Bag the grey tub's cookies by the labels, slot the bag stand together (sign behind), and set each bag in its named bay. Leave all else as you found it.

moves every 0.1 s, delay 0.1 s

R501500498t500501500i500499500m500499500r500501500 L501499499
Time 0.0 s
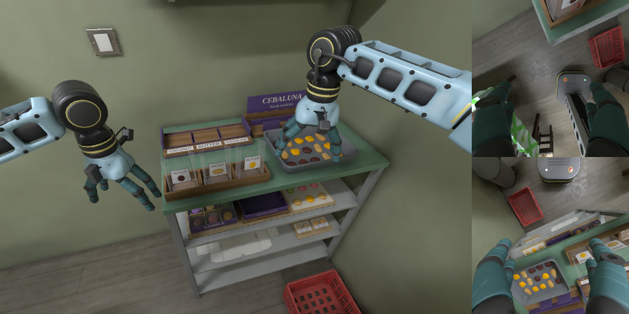C541 R545585351500600500401500516112t519434631i519566631m481566631r481434631e584540286 L441600330500600500599500483112t519566631i519434631m481434631r481566631e386556277 E509540

Rt500512500i500488500m500488500r500512500 L500493496
L499484491
Rt500511499i500489499m500489499r500511499 L497472485
R501499498t500511499i500490499m500490499r500510499 L495462481
Rt500512500i500489500m500489500r500511500 L494453478
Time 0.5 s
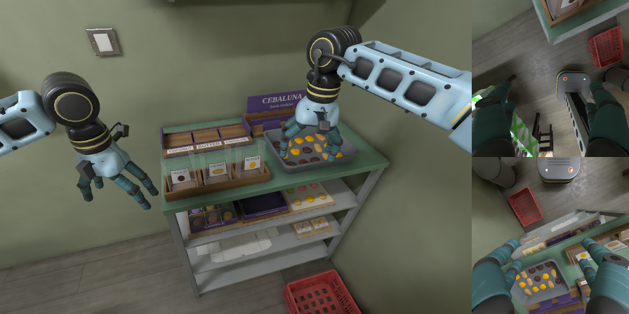C541 R545585351500600500401500516089t519448631i519553631m481553631r481447631e584540285 L440595327500600500599500484112t519566631i519434631m481434631r481566631e385555276 E509540

Rt500513500i500488500m500488500r500512500 L493448475
Rt500513500i500488500m500488500r500512500 L493447474
Rt500512500i500488500m500488500r500512500 L494450475
Rt500512500i500488500m500488500r500512500 L494453477e500483495
Rt500505500i500489500m500489500r500511500 L495456479e500473490
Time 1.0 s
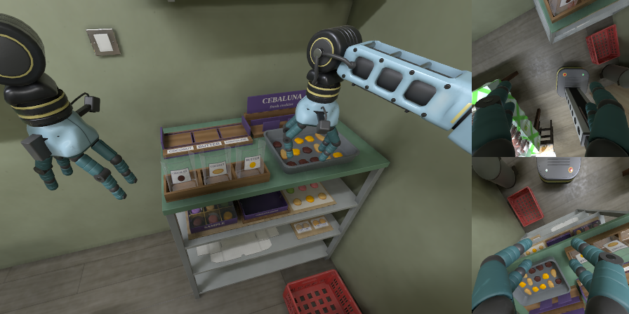C541 R545585351500600500401500516049t519469631i519535631m481535631r481465631e584540286 L437573317500600500599500483112t519566631i519434631m481434631r481566631e384551272 E509540

Rt500504500i500495500m500495500r500505500 L495458480e500466484
Rt500501500 L495461481e501465482
Rt500506499i500492498m500492498r500508498 L496471486e501474485
Rt500501500i500499500m500499500r500501500
Rt500506499i500491498m500491498r500509498 L500494496
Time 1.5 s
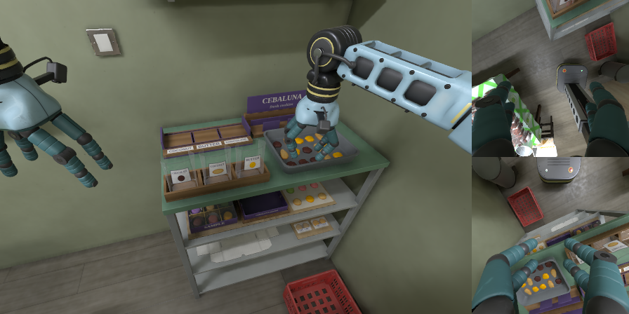C541 R545585351500600500401500516035t519475631i519526630m481526630r481474630e584540286 L435559311500600500599500484112t519566631i519434631m481434631r481566631e383540267 E509540

Rt500498501i500501501m500501501r500499501
hold
Ri500503501m500503501r500497501
Rt500499500
hold
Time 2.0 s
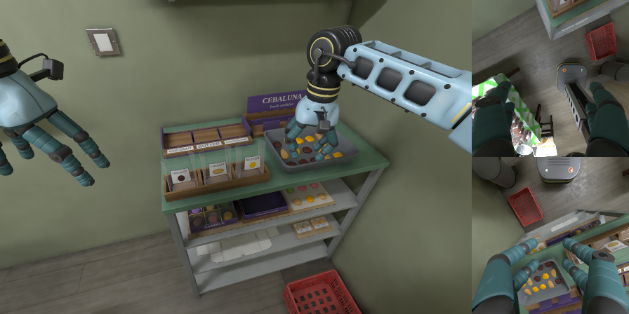C541 R545585351500600500401500516036t519474632i519526631m481526631r481474631e584540286 L435559310500600500599500484112t519566631i519434631m481434631r481566631e384539266 E509540

R502499497 L502499497
R502499497
hold
hold
hold
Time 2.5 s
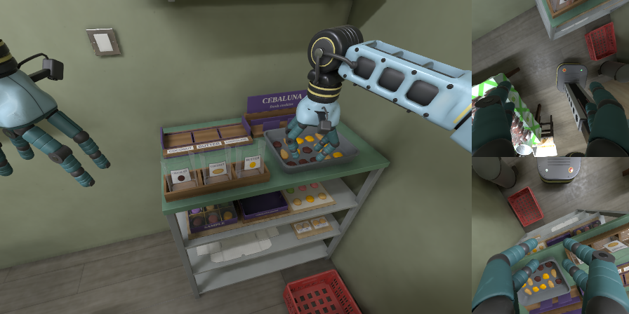C541 R545585351500600500401500516036t519474631i519526631m481526631r481474631e584540286 L435559310500600500599500484112t519566631i519434631m481434631r481566631e384539266 E509540

hold
R499500499500499501500
R494501499501497504500
R486503499502494509500e503501499
R475504498503491516500e506501498
R464504498505488522500e508502498
R453501496506486529500e511504497
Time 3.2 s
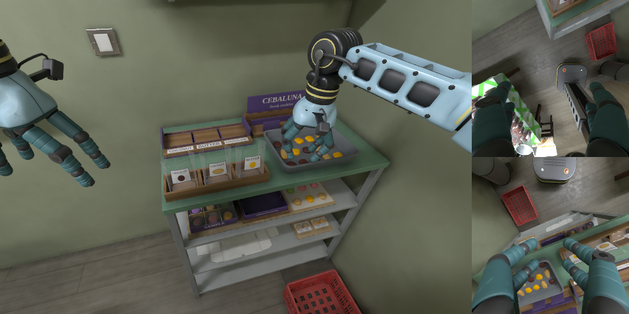C541 R539586351489599501401489509037t519474631i519526631m481526631r481474631e586540285 L435559310500600500599500484112t519566631i519434631m481434631r481566631e384539266 E509540

R444496495509485535500e514505496
R437488494511486541500e517506494
R435478494513489547500e519507493
R438466496514495550500e521507491
R447456501515502552500e523510490
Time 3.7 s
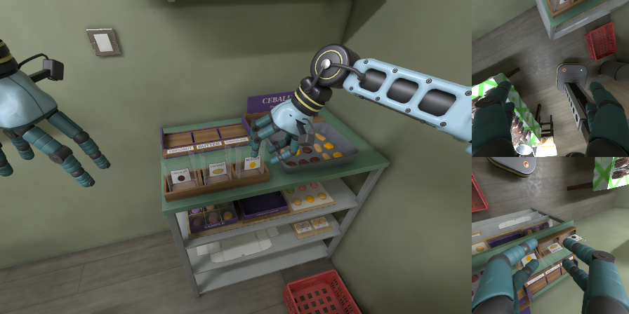C541 R514582349440580507420442486037t519474631i519526631m481526631r481474631e592542283 L435559310500600500599500484112t519566631i519434631m481434631r481566631e384539266 E509540

R461450508515512552500e525510488
R480450518514522549500e526512487
R503455526510532544500e528512484
R527469531505540537500e529517483
R548491530498546526500e531520480
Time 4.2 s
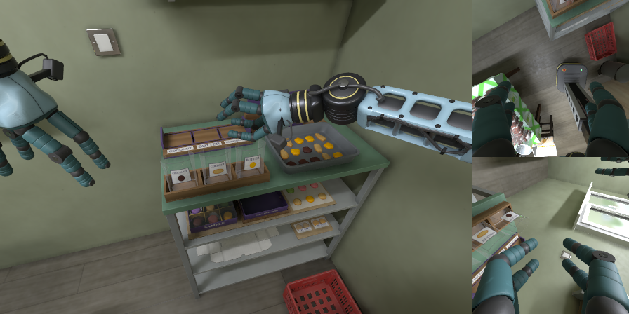C541 R501561356410522537470406483037t519474631i519526631m481526631r481474631e602546277 L435559310500600500599500484112t519566631i519434631m481434631r481566631e384539266 E509540

R569512528493550511500e531518477
R591523523490551492500e531509472
R607527510487548474500e530498467
R613532489480539461500e528492464
R606538462472527454500e526490462
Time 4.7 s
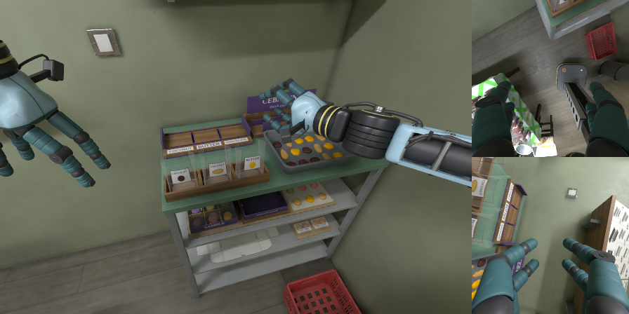C541 R529564367447520582472404506037t519474631i519526631m481526631r481474631e613549268 L435559310500600500599500484112t519566631i519434631m481434631r481566631e383539266 E509540

R591543436463512453500e522491463
R573543416456499456500e519491464
R555537403453487462500e516495467
R541529397453478469500e513496469 L500499499
R529519398455472476500
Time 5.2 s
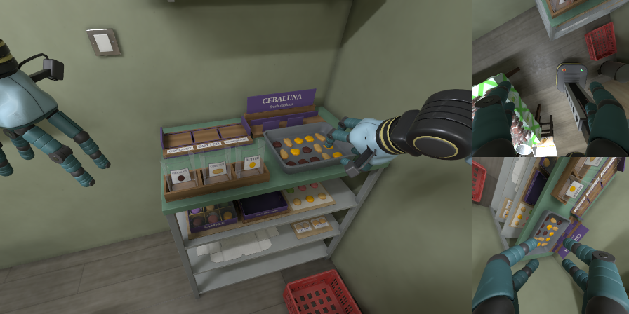C541 R567583339494580560425457550037t519473631i519526631m481526631r481474631e624546249 L435559310500600500599500484112t519566631i519434631m481434631r481566631e383539266 E509540

R522511404459470482500
R516503415464471488500
R512499429470474492500
R509496446476479496500
R506497463483485498500
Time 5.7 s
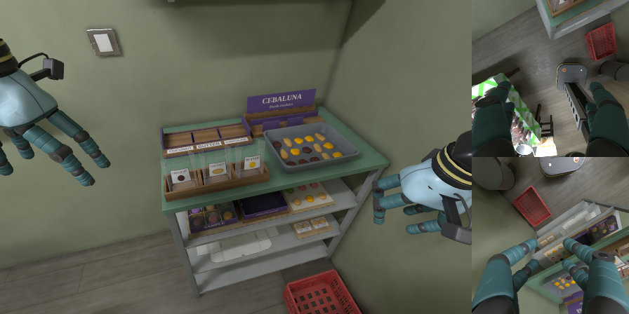C541 R575587305499599515405495529037t519473631i519526631m481526631r481474631e627547242 L435559310500600500599500484112t519566631i519434631m481434631r481566631e383539267 E509540

R503498479490491499500
R501499490
R501499496
hold
hold
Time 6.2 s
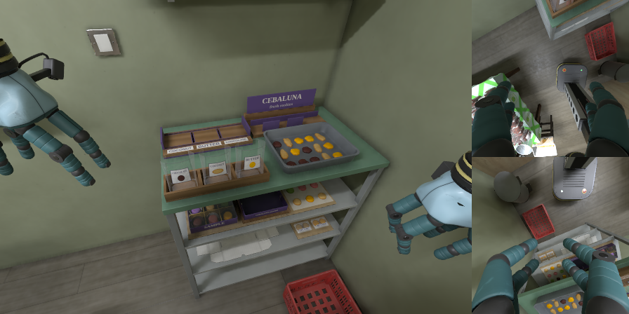C541 R577587296500600500401500516037t519473631i519526631m481526631r481474631e627547240 L435559310500600500599500484112t519566631i519434631m481434631r481566631e383539267 E509540

hold
hold
hold
R499500499
hold
R499500499
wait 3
B505499503
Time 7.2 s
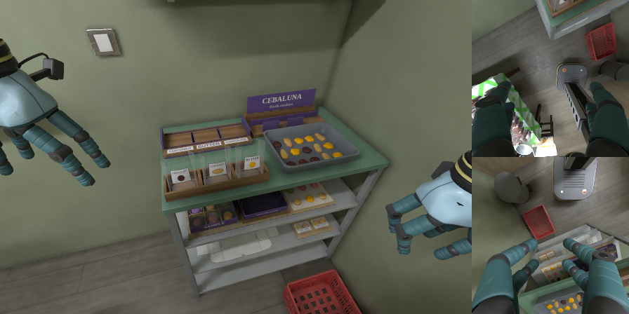C541 R577587296500600500401500516037t519473631i519526631m481526631r481474631e627547240 L435559310500600500599500484112t519566631i519434631m481434631r481566631e383539267 E509540

B513498509
R500500501 B522497516
B530496522
B539494527
B546493532
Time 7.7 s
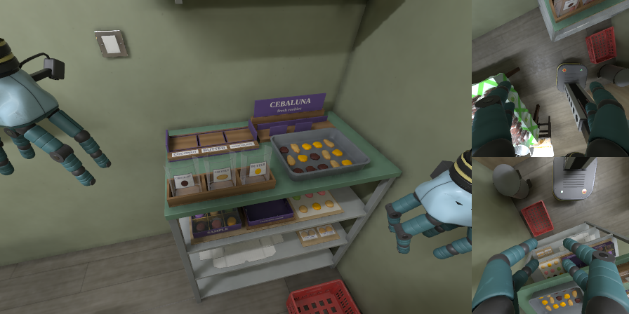C540 R577587296500600500401500516037t519473631i519526631m481526631r481474631e627547241 L435559311500600500599500484112t519566631i519434631m481434631r481566631e384539268 E509540

B551493536
B555493539
B559493541
B561492543
B562492544
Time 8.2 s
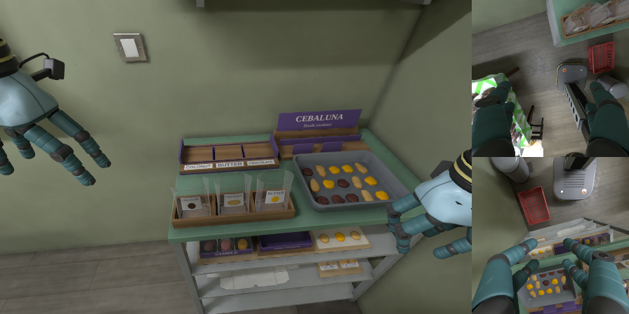C541 R576587296500600500401500516037t519473631i519526631m481526631r481474631e627547241 L435559311500600500599500484112t519566631i519434631m481434631r481566631e383539267 E509540

B562492543
B560493541
B556493539
B551493537
B545494532
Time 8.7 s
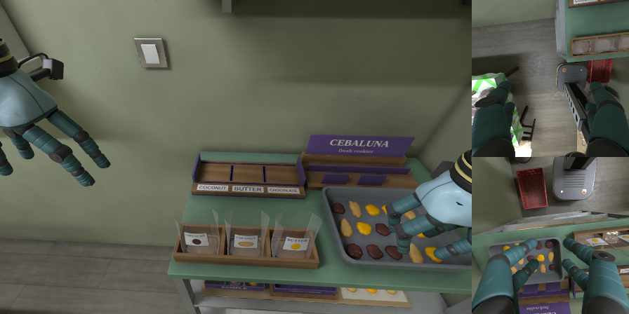C541 R576587295500600500401500516037t519473631i519526631m481526631r481474631e626547235 L435559310500600500599500484112t519566631i519434631m481434631r481566631e383539265 E509540

B538495527
B530496522
B522496516
B514498510
hold
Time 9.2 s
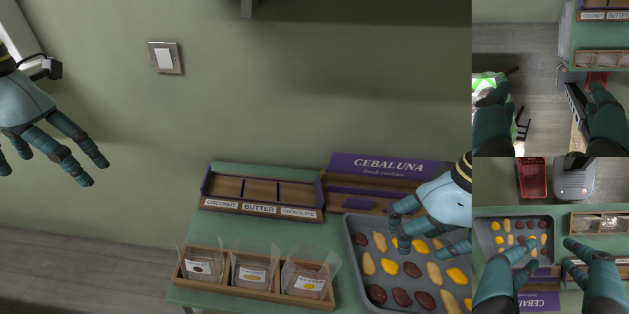C541 R576587295500600500401500516037t519473631i519526631m481526631r481474631e627547238 L435559310500600500599500484112t519566631i519434631m481434631r481566631e383539265 E509540

hold
hold
hold
hold
hold
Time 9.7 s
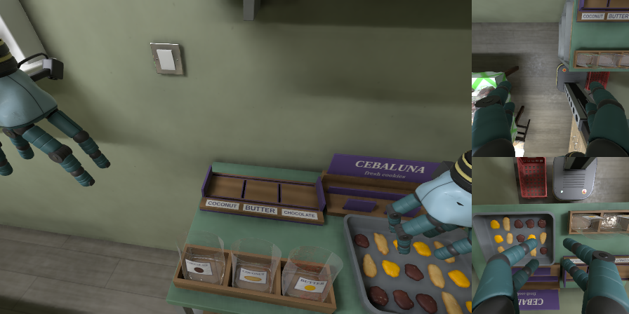C541 R576587296500600500401500516037t519473631i519526631m481526631r481474631e627547241 L435559311500600500599500484112t519566631i519434631m481434631r481566631e384539267 E509540

hold
hold
hold
E496502
E476514
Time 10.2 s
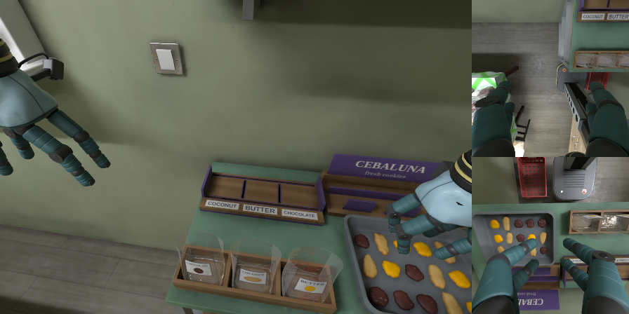C541 R576587296500600500401500516037t519473631i519526631m481526631r481474631e627547241 L435558310500600500599500484112t519566631i519434631m481434631r481566631e383539266 E509541

E445532
E415549
E399558
E405554
E433539
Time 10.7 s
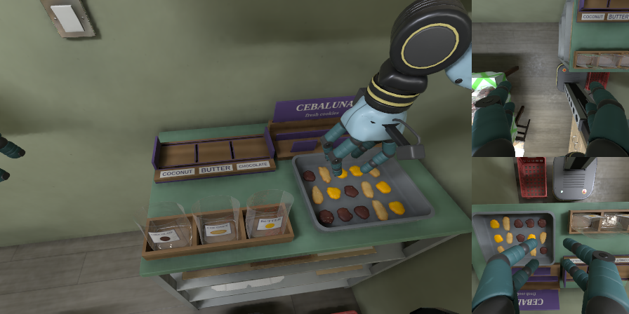C553 R546582320500600500402500478037t519473631i519526631m481526631r481474631e614543288 L410554281500600500598500522112t519566631i519434631m481434631r481566631e378535221 E487553

hold
hold
hold
hold
hold
hold
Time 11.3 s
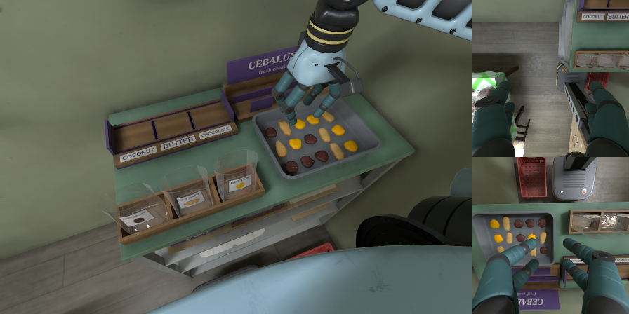C557 R534581326500600500406500466037t519473631i519526631m481526631r481474631e606541303 L404553270500600500594500534112t519566631i519434631m481434631r481566631e380533206 E480557

R501509503500500501500t500497500i500503500m500503500r500497500
R501520507499500503500t500488500i500512500m500512500r500488500
R501532512498500504500t500489500m500511500r500489500
R501540516498500506500
R501546519498500506500
R501551521498499507500
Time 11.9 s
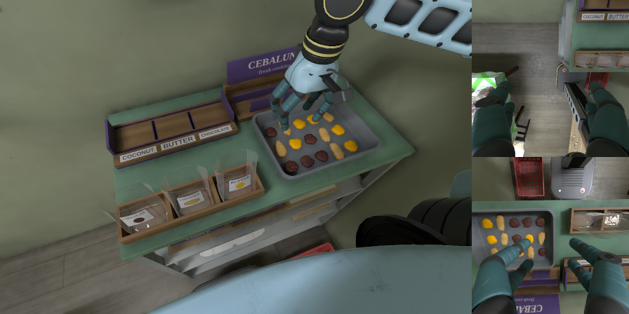C557 R534591330495600498406495466059t519462631i519537631m481537631r481463631e607546302 L404553270500600500594500534112t519566631i519434631m481434631r481566631e380533206 E480557

R501554522498499507500
R501554522498499508500
R501551520498500507500
R501545518499500507500e496508503
R501538515499500506500
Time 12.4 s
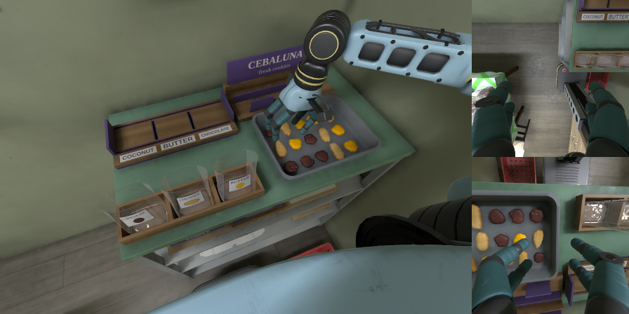C558 R534613339486599493408484465060t519462631i519538631m481537631r481463631e607552303 L404553270500600500594500534112t519566631i519434631m481434631r481566631e380533206 E480557

R501529512
R501518507500500503500
hold
R500503500
hold
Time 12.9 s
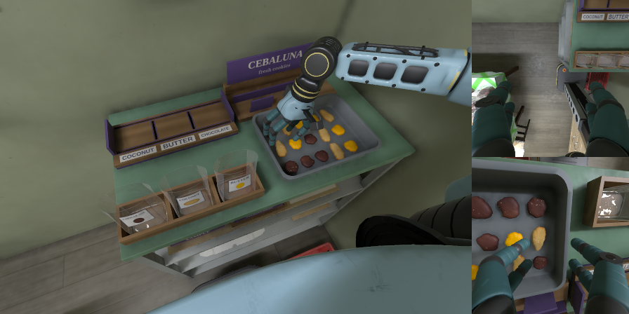C558 R534622343481598492409479465060t519462631i519538631m481537631r481462631e606553304 L404553270500600500594500534112t519566631i519434631m481434631r481566631e380533206 E480557

hold
hold
R502501500498500506500
R504502500495500513500
R506503501493500518500
R507504501492500520500
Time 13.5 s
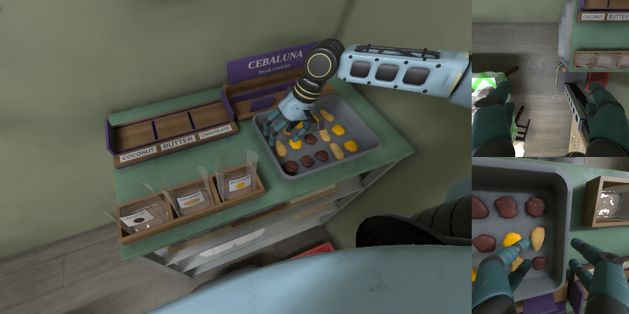C558 R535623343473596489411471466060t519462631i519538631m481538631r481462631e608554301 L404553270500600500594500534112t519566631i519434631m481434631r481566631e381533206 E480557

R506505501493500520500
R506508501493500520500
R506512501493501519500
R505516501494501517500
R504519501496501512500
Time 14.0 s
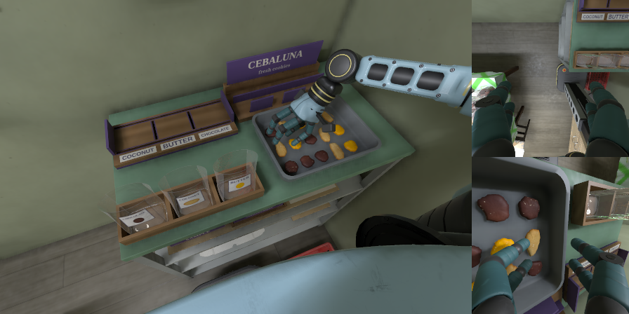C558 R536626344448583480423444471060t519462631i519538631m481538631r481462631e611557298 L404553270500600500594500534112t519566631i519434631m481434631r481566631e380533206 E480557

R501519500
R496513497
R490506495
R486501493
R485500493
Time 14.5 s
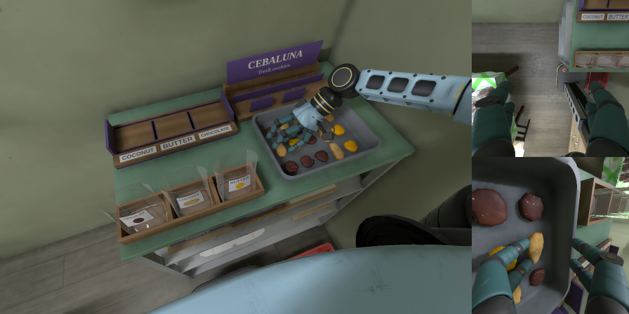C558 R535632344441578478427437473060t519462631i519538631m481538631r481462631e610559299 L404553270500600500594500534112t519566631i519434631m481434631r481566631e380533206 E480557

R486499494500500502500
R489499495499500504500
R491498496498500505500
R493499496498500505500
R494499497498500505500
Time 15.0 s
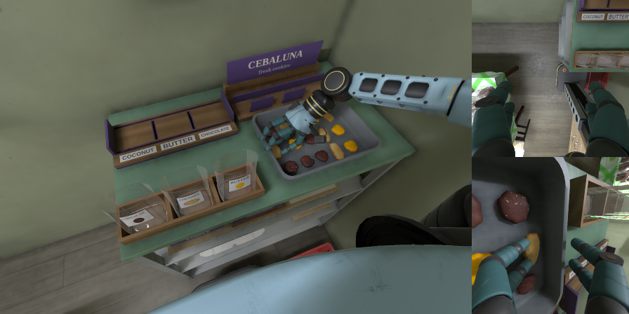C558 R530632341438575477430434474060t519462631i519538631m481538631r481462631e609560300 L404553270500600500594500534112t519566631i519434631m481434631r481566631e380533206 E480557

R496499497499500503500
R498500499502500496500
R499501500505500488500m500499500e496492506
R498503503507500481500t500504500i500494500m500494500r500506500
R496504506508500478500t500507499i500489499m500489499r500511499
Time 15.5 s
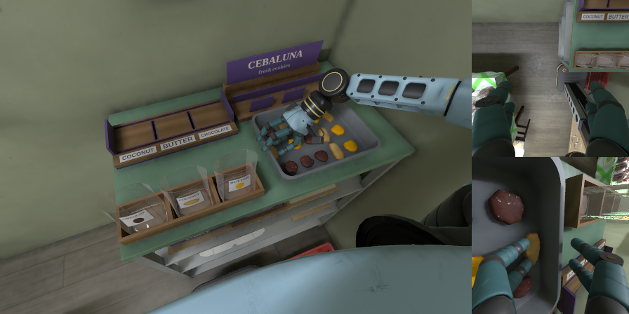C558 R528632341441578478427437473060t519462631i519538631m481537631r481462631e607558302 L404553270500600500594500534112t519566631i519434631m481434631r481566631e380533206 E480557

R495505508508500477500t500504500i500496500m500496500r500504500
R496506509509500477500
R497506508509500478500t500504499i500495499m500495499r500505499
R498506506509500479500t500503500i500498500m500499500r500502500
R499503504506500485500t500503499i500495499m500495499r500505499
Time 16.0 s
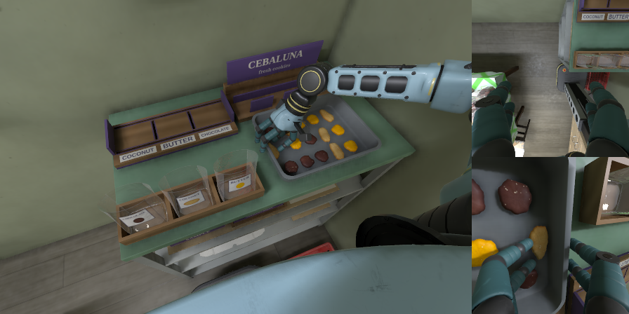C558 R527635345469594488412467467045t519469631i519530631m481529631r481470631e601555308 L404553270500600500594500534112t519566631i519434631m481434631r481566631e380533206 E480557

Rt500500501i500501500m500501500r500499500
hold
hold
hold
R499501498
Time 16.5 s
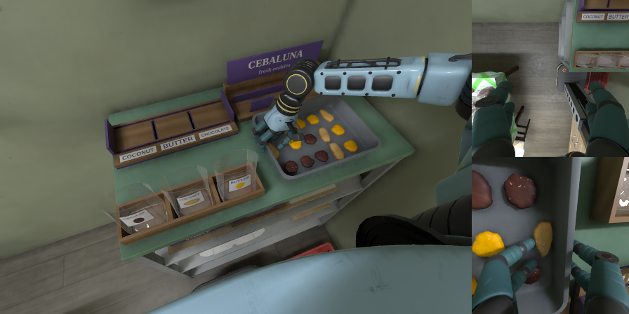C558 R527636346479597492409478466044t519469631i519530631m481529631r481471631e599555310 L404553270500600500594500534112t519566631i519434631m481434631r481566631e380533206 E480557

R498503498501500500500
R496503497
R495503497
R495503497
R496503497t500501500
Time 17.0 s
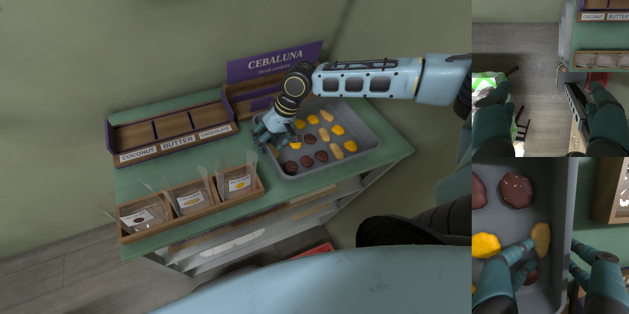C557 R526636345480598493409478465045t519469631i519530631m481529631r481470631e598555311 L404553270500600500594500534112t519566631i519434631m481434631r481566631e380533206 E480557

R496503497
R494502496
R489496494t500502500
R484490493
R481484492
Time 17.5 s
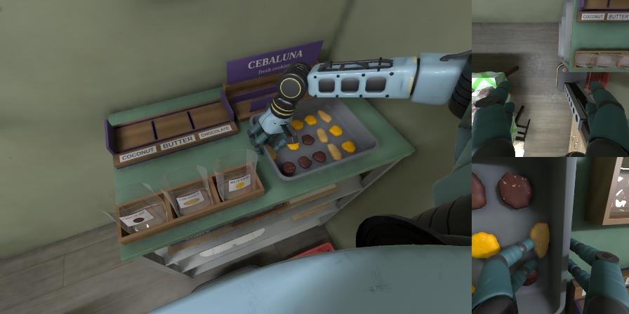C558 R523636344480598492409478466044t519470631i519530631m481529631r481470631e596555312 L404553270500600500594500534112t519566631i519434631m481434631r481566631e380533206 E480557

R482482492t500502500
R484485492
R487489494
R490491495
R493492496
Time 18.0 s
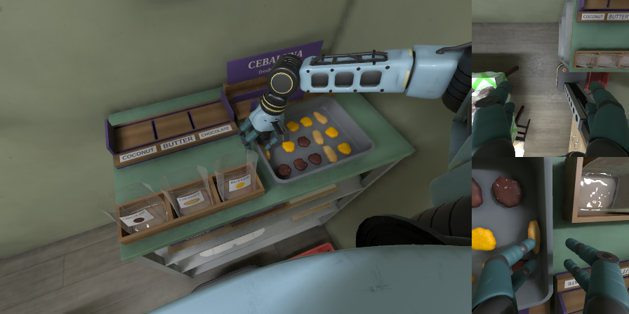C558 R516630341479598493409478466043t519471631i519530631m481529631r481470631e594553314 L404553270500600500594500534112t519566631i519434631m481434631r481566631e380533206 E480557

R496494497
Rt500499500
hold
hold
Rt500499500
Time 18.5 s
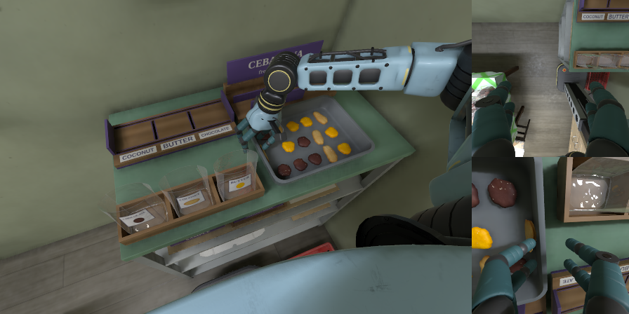C558 R515628341479598493409478466043t519470631i519530631m481529631r481470631e593553314 L404553270500600500594500534112t519566631i519434631m481434631r481566631e380533206 E480557

R502500500500500501500t500505500i500496501m500496501r500504501
R511501502500500508500
R520502504499501515500t500505500i500496500m500496500r500504500
R522507504497501519500t500501500i500499500m500499500r500501500
R519513504496501520500t500504499i500493499m500493499r500507499
R517516505495500517500t500501500i500497500m500497500r500503500
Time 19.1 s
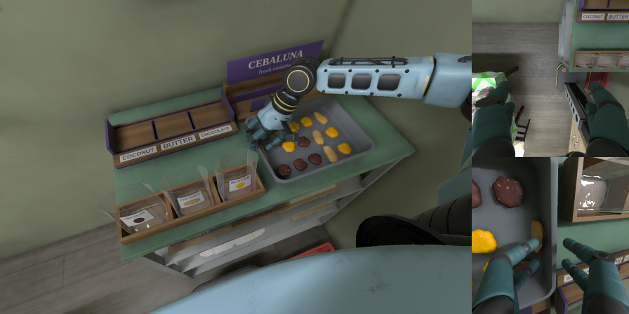C558 R520630342465593491413463467034t519476631i519526631m481526631r481474631e600555309 L404553269500600500594500534112t519566631i519434631m481434631r481566631e380533206 E480557

R518515507496500513500t500504499i500495499m500495499r500505499
R519510508t500499500i500500501m500499500r500499500
R520506507499499503500t500499500i500500501m500499500r500499500e505500495
R520502506i500501500m500501500e504498496
R519501506e503498497
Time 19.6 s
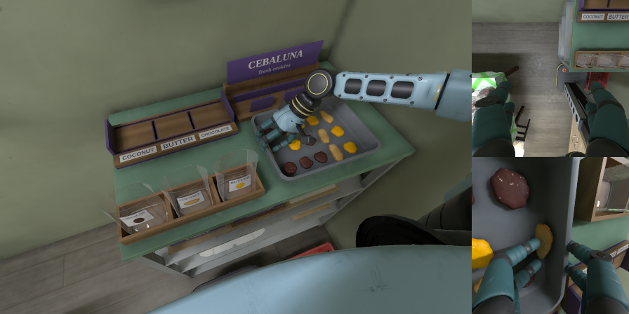C558 R527635345452586486420450468030t519477631i519523632m481523631r481477631e606559304 L404553270500600500594500534112t519566631i519434631m481434631r481566631e380533206 E480557

R514502504
R508502502
Ri500499500m500499500
Ri500498500
Rt500504500i500499500m500495500r500504500
Ri500501500
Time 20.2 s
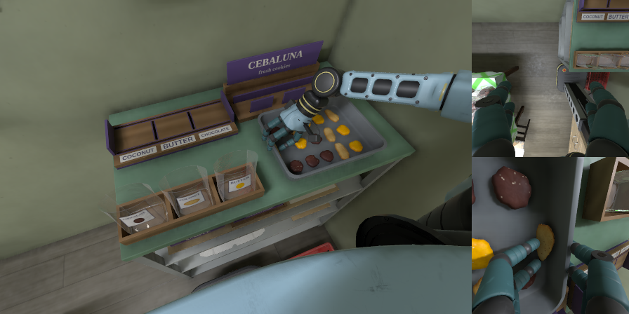C558 R531636346452587486420450468031t519477631i519524631m481524631r481477631e607558303 L404553270500600500594500534112t519566631i519434631m481434631r481566631e380533206 E480557

Rt500504500i500501500m500499500r500504500
R500500500i500499500m500499500r500502500
Rt500502499i500493498m500494498r500504499
Rt500502499i500492498m500492498r500505499
Rt500503499i500492498m500492498r500505498
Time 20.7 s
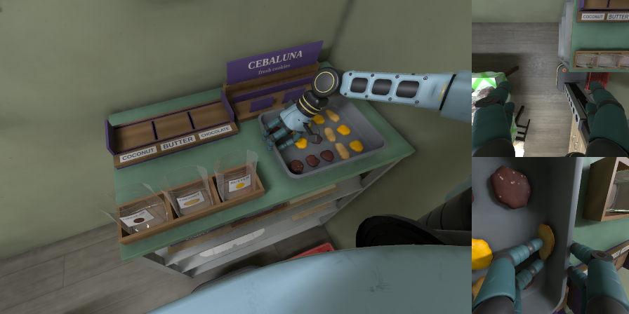C558 R531636346452587486420450468025t519482631i519523631m481521631r481482631e606558303 L404553270500600500594500534112t519566631i519434631m481434631r481566631e380533206 E480557

Ri500495499r500504499
Rt500503499
Ri500498500
hold
hold
hold
Ri500497499
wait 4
Ri500498500
